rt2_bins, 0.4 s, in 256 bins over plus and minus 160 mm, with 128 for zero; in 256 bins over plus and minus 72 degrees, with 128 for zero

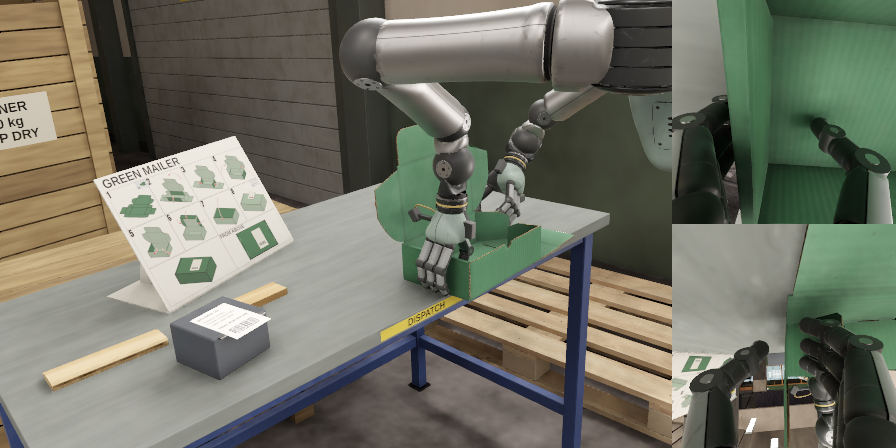R 594 -157 47, -9 76 -64, -99 -11 0, 31, tips 0 -25 145, 23 24 146, 0 24 146, -23 23 146. L 476 120 21, 7 2 -100, 6 -100 -2, 57, tips 0 37 144, 23 -37 146, 0 -38 147, -23 -37 146. Base. Camera -277 969 541, 75 -58 -33, -63 -77 -8

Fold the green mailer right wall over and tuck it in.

0 115 159 126 140 130 146 194 128 126 129 128 129 129 128 129 128 128 128 128 128 128 128 128 128 128 125 128 130 129 128 128 128 128 128 128 128 128 128 128 128 128
